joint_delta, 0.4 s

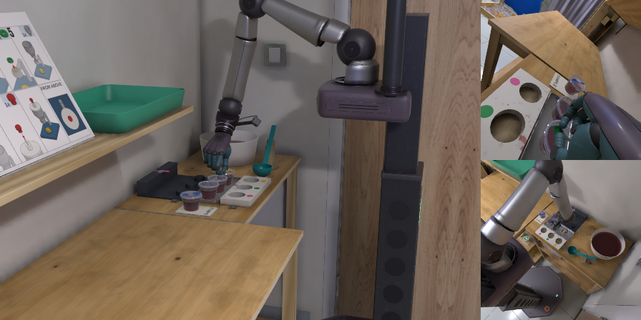R joints 5 68 -1 97 -108 -44 21, 463 81 56, 0 6 -100, 5 100 6, 2, tips 18 34 106, 18 57 107, 7 44 66, -10 41 59, -22 40 54. Torso joints 856. Base. Camera -175 1931 644, 29 -92 -26, -96 -30 0

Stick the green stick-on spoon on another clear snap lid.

R511512512503524520456499t500502499i500498499m500500500r500500500l500499501 B500500500
